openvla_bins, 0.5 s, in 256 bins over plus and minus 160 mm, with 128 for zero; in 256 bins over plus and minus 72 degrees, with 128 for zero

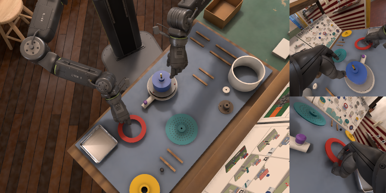R -74 96 1081, 15 45 88, 39 79 -47, 7, tips 14 24 91, 15 51 92, 6 37 54, -8 34 48, -18 34 44. L 96 -99 964, -14 41 90, -16 -91 39, 26, tips 13 -13 104, 13 -65 105, 5 -37 62, -8 -34 56, -18 -33 50. Base. Camera 1904, -11 -37 -92

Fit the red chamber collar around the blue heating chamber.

125 120 107 127 128 126 0 128 128 128 128 128 128 128 128 128 128 128 128 128 129 128 148 115 122 128 128 128 82 128 128 128 128 128 128 128 128 128 128 128 128 128 128 128 128 128 128
